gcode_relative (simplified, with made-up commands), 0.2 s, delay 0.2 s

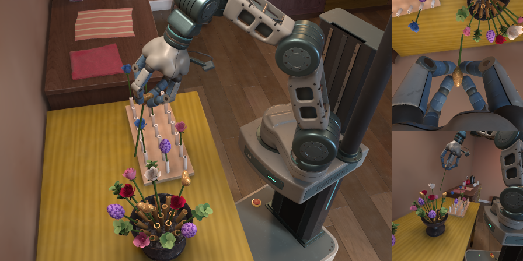R 466 -91 1232, 43 -17 -89, 88 30 37, 20, tips 0 -17 157, 17 0 157, 0 22 157, -21 0 157. Base. Camera 771 571 1847, -39 -58 -71, -83 56 0

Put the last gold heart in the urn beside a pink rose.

G91 G1 X9.2 Y17.2 Z-7.1 A-1.2 B1.2 C7.5 S5.1
